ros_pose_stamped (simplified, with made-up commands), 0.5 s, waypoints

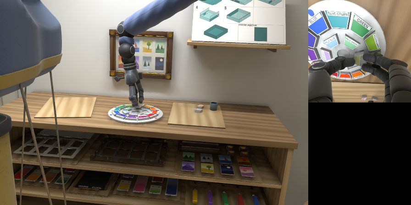R 675 -320 838, 0 -20 -98, 100 0 1, 17, tips 0 -23 159, 15 17 160, -15 16 160. Base. Camera -690 -570 1263, 95 12 -29, 13 -99 3
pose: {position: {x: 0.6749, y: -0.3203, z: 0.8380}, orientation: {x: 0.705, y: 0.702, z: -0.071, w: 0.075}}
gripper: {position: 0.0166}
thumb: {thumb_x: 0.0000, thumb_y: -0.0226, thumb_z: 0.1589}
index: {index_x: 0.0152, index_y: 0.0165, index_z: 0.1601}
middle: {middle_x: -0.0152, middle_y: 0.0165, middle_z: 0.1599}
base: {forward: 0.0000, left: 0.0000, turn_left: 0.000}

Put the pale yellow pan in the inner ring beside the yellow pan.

pose: {position: {x: 0.6751, y: -0.3223, z: 0.8360}, orientation: {x: 0.705, y: 0.702, z: -0.071, w: 0.074}}
gripper: {position: 0.0027}
thumb: {thumb_x: 0.0000, thumb_y: -0.0155, thumb_z: 0.1547}
index: {index_x: 0.0152, index_y: 0.0125, index_z: 0.1587}
middle: {middle_x: -0.0152, middle_y: 0.0117, middle_z: 0.1579}
